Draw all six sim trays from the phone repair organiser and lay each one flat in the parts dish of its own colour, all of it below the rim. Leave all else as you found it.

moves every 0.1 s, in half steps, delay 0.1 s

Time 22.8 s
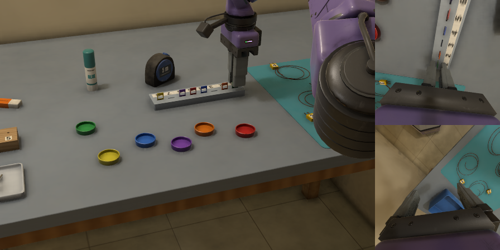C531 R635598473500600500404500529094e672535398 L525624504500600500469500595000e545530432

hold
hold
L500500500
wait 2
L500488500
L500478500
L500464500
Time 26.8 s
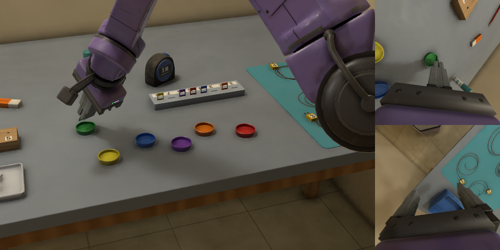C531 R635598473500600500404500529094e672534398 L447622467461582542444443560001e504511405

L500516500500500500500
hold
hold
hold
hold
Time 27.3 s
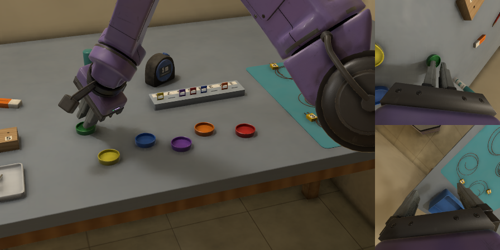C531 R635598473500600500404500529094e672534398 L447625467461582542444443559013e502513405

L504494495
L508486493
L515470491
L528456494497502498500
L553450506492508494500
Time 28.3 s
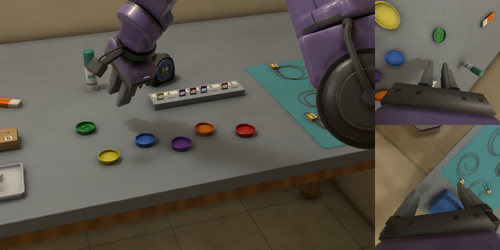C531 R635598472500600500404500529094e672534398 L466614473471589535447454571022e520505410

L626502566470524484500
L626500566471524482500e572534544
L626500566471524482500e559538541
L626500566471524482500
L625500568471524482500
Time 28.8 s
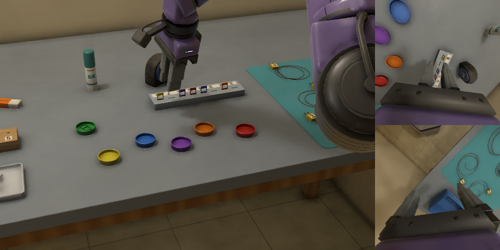C531 R635598472500600500404500529094e672535398 L491614486487597519455477586022e537511420

L625500568471522482500
L619502563474520485500
L608506557479518488500
L581512543486512492500
L555516528
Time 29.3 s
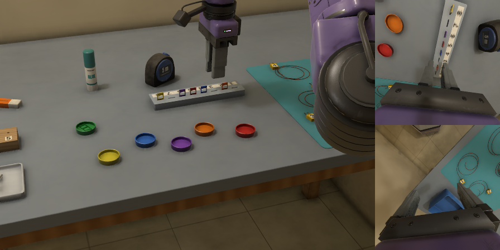C531 R635598473500600500404500529094e672535398 L514615499498600502467497594022e542520428

L529512515
hold
hold
hold
hold
hold
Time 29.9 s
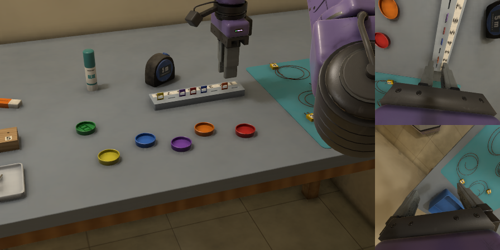C531 R635598473500600500404500529094e672535398 L520617502500600500469500595022e543525430

hold
L500506500500500500496
L499516502500500500493
L499526502
L499532502
L500532500
L500528500
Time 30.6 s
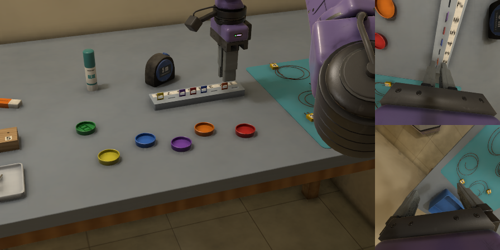C531 R635598473500600500404500529094e672535398 L519620502500600500469500595015e543527431

L500518500
hold
hold
L500500500500500500485
hold
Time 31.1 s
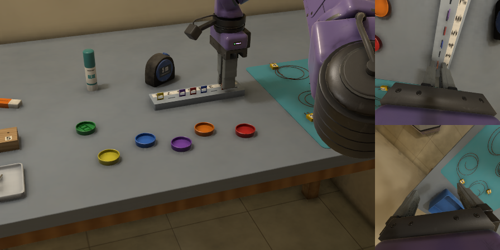C531 R635598473500600500404500529094e672535398 L519624502500600500469500595015e542529432

hold
hold
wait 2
L500488500
L500478500
L500466500e506484492
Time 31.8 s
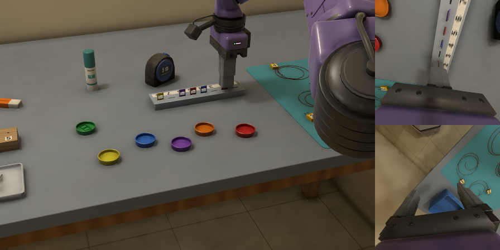C531 R635598473500600500404500529094e672535398 L519624502500600500469500595001e542529432

L500458497498500499500e506480489
L495452481492500497500
L488450463484500495500
L480460435473500492500
L472474416463500489500
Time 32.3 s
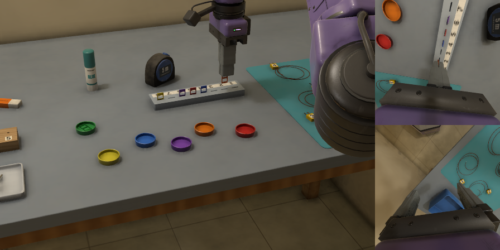C531 R635598473500600500404500529094e672534398 L519616500501600497469503595001e542524430

L467486403457500487500
L465494396454500484500
L465500393451502484500e460510502
L465502393451500484500e462516503
L466512397453500486500
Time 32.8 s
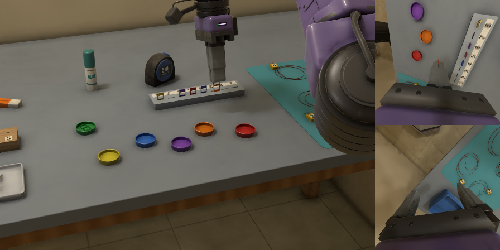C531 R635598473500600500404500529094e672534398 L513612482510595470470531590001e535522428

L469522407457500487500
L477530429467500490500
L485532455479500494500
L495524478490500497500
hold
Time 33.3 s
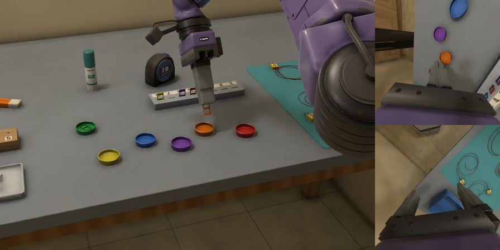C531 R635598473500600500404500529094e672535398 L507616465518583447474556579001e529527430

hold
hold
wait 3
L498506499
L498514499
L500524497
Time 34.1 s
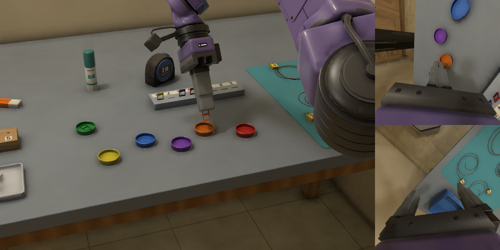C531 R635598473500600500404500529094e672535398 L507618464518582445474557578001e528528430

L501530498
L501530498
L500526500500500500512
hold
hold
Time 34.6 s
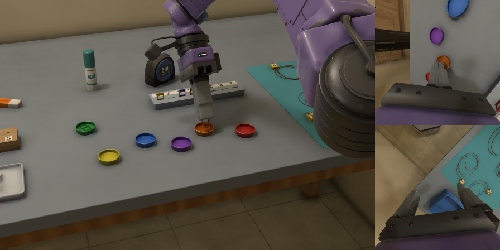C531 R635598473500600500404500529094e672535398 L507623464518582445474558578009e528531432

L500502500
hold
hold
hold
L499494504
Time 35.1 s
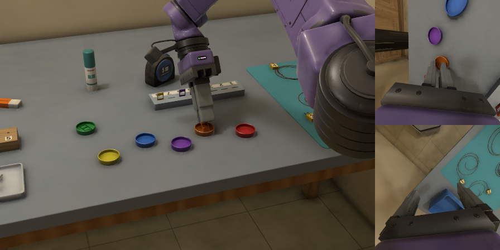C531 R635598473500600500404500529094e672535398 L507624464518582445475558578013e528532432

L498486509
L496472518506500502500
L496460528512500504506
L497454546525500507500
L500456561534500512503e524458486
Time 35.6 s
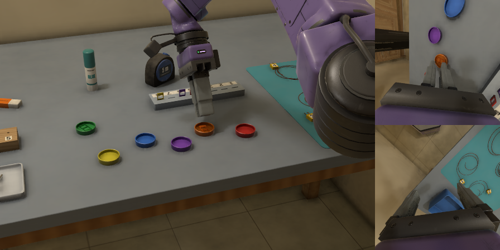C531 R635598473500600500404500529094e672535398 L506621466517583447474555579019e528530431

L502466575541500512500e530462488
L503478584544500515500
L505490588546500516500
L505496591546500516500
L507502592547500514500
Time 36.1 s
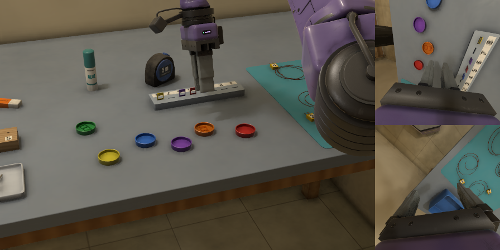C531 R635598473500600500404500529094e672534398 L506615481510595471470530591022e533524429

L506504586544500515500
L506510571537500511500
L505514552524500509500
L502514530
hold
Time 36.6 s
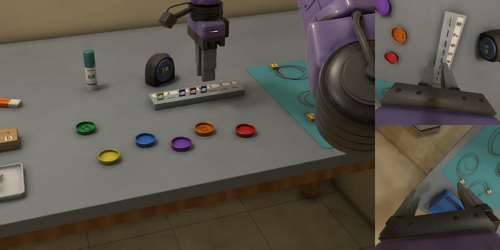C531 R635598472500600500404500529094e672534398 L507616496501600498469502595022e537523429

L501504506
hold
hold
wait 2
L500506500500500500496
L500514500500500500492
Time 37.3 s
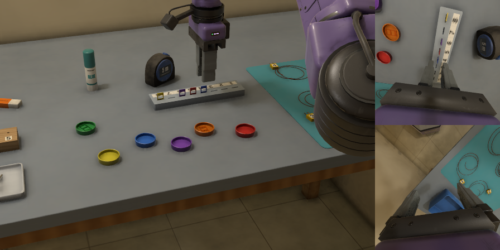C531 R635598473500600500404500529094e672534398 L508617498500600500469500595022e537524430

L500524500
L500530500
L500532500
L500526500
L500516500
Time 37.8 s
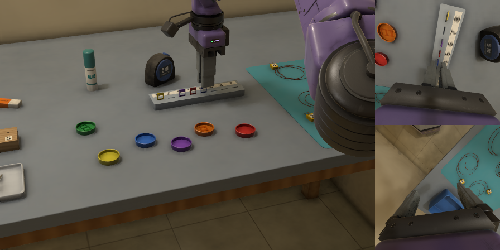C531 R635598473500600500404500529094e672534398 L508622498500600500469500595014e537526431

L500508500
hold
L500500500500500500486
hold
hold
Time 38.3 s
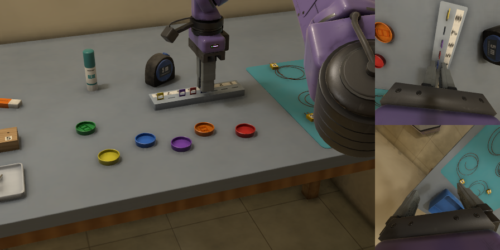C531 R635598473500600500404500529094e672534398 L508624499500600500469500595014e536528431

hold
hold
hold
L500488500
L500476500
L500462500
